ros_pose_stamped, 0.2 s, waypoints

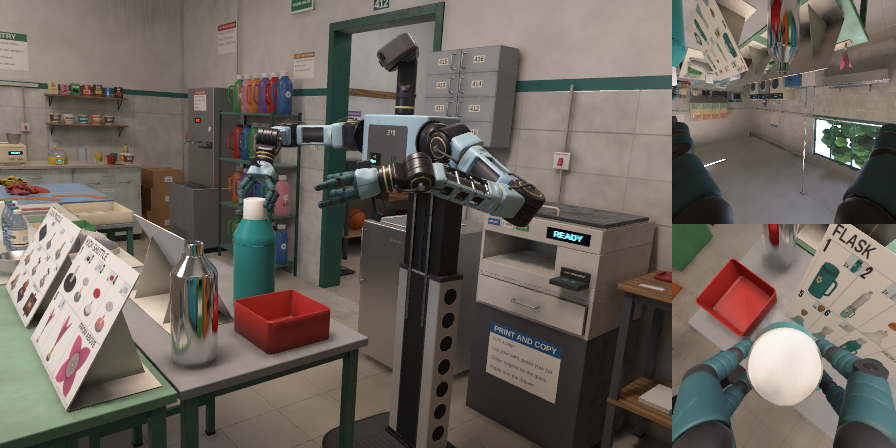R 471 -177 332, 30 29 -91, 70 -72 0, 62, tips 19 -39 131, 19 40 132, -19 41 132, -19 -40 132. L 522 301 437, 75 -61 -24, 63 78 -1, 112, tips 19 94 113, 19 -94 113, -19 -94 113, -19 94 113. Base. Camera 1119 1309 590, -53 -83 -19, -85 53 5
right_pose: {position: {x: 0.4708, y: -0.1770, z: 0.3319}, orientation: {x: -0.905, y: -0.367, z: -0.200, w: 0.079}}
right_gripper: {position: 0.0622}
right_thumb: {thumb_x: 0.0186, thumb_y: -0.0387, thumb_z: 0.1315}
right_index: {index_x: 0.0186, index_y: 0.0397, index_z: 0.1315}
right_middle: {middle_x: -0.0186, middle_y: 0.0407, middle_z: 0.1315}
right_ring: {ring_x: -0.0186, ring_y: -0.0395, ring_z: 0.1316}
left_pose: {position: {x: 0.5224, y: 0.3011, z: 0.4372}, orientation: {x: 0.262, y: 0.743, z: -0.209, w: 0.579}}
left_gripper: {position: 0.1117}
left_thumb: {thumb_x: 0.0186, thumb_y: 0.0945, thumb_z: 0.1128}
left_index: {index_x: 0.0186, index_y: -0.0941, index_z: 0.1130}
left_middle: {middle_x: -0.0186, middle_y: -0.0940, middle_z: 0.1130}
left_ring: {ring_x: -0.0186, ring_y: 0.0940, ring_z: 0.1131}
base: {forward: 0.0000, left: 0.0000, turn_left: 0.000}

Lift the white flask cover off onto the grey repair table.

right_pose: {position: {x: 0.4709, y: -0.1771, z: 0.3320}, orientation: {x: -0.905, y: -0.366, z: -0.200, w: 0.080}}
right_gripper: {position: 0.0446}
right_thumb: {thumb_x: 0.0186, thumb_y: -0.0305, thumb_z: 0.1304}
right_index: {index_x: 0.0186, index_y: 0.0256, index_z: 0.1300}
right_middle: {middle_x: -0.0186, middle_y: 0.0260, middle_z: 0.1300}
right_ring: {ring_x: -0.0186, ring_y: -0.0264, ring_z: 0.1300}
left_thumb: {thumb_x: 0.0186, thumb_y: 0.0945, thumb_z: 0.1130}
left_index: {index_x: 0.0186, index_y: -0.0946, index_z: 0.1125}
left_middle: {middle_x: -0.0186, middle_y: -0.0946, middle_z: 0.1125}
left_ring: {ring_x: -0.0186, ring_y: 0.0946, ring_z: 0.1125}
base: {forward: -0.0001, left: 0.0002, turn_left: 0.000}
